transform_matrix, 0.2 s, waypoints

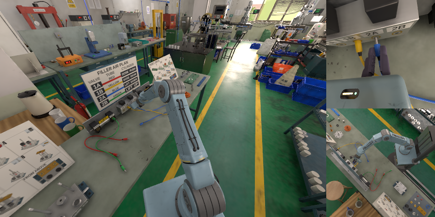R 763 166 62, 55 47 -69, 64 -77 -2, 12. Camera 20 159 641, 71 -23 -66, -31 -95 0
matrix: 0.544 0.636 0.548 0.763 0.433 -0.772 0.466 0.166 0.719 -0.016 -0.695 0.062; gripper: 0.012

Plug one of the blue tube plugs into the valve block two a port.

matrix: 0.543 0.635 0.549 0.768 0.433 -0.772 0.465 0.169 0.720 -0.015 -0.694 0.062; gripper: 0.000
